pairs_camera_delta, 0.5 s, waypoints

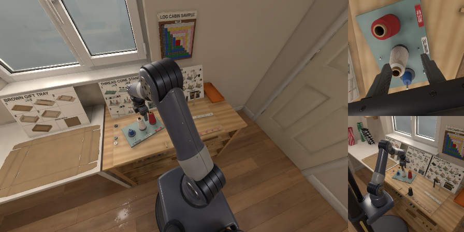R -202 2 778, -1 62 79, 62 62 -48, 54. Base. Camera 1533, 0 -63 -78

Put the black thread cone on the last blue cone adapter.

position x=+200 y=+40 z=-17 rotation rx=-0.1 ry=-0.1 rz=+0.0 grip=+3 | base forward=+0 left=+0 turn_left=+0.0
